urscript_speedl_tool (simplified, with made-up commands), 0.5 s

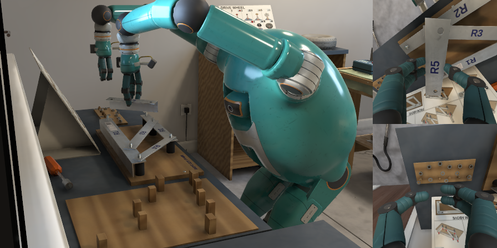R -300 372 1713, 0 100 0, 36 0 -93, 20, tips 0 -19 129, 12 18 130, -12 18 130. L -170 375 1448, 1 100 3, -21 3 -98, 33, tips 0 25 145, 12 -24 147, -12 -25 146. Base. Camera 504, 0 30 95, 100 -1 0

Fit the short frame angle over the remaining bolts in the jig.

right: speedl(in_tool([0.000, 0.000, 0.000, 0.00, 0.00, 0.00]), a=5)
right: rq_move(215)
right: set_thumb([0.000, 0.000, 0.000])
right: set_index([0.000, 0.000, 0.000])
right: set_middle([0.000, 0.000, 0.000])
left: speedl(in_tool([-0.084, -0.129, 0.013, 0.00, -0.01, -1.00]), a=5)
left: rq_move(219)
left: set_thumb([0.000, 0.000, 0.000])
left: set_index([0.000, 0.000, 0.000])
left: set_middle([0.000, 0.000, 0.000])
set_base([0.000, 0.000, 0.000])
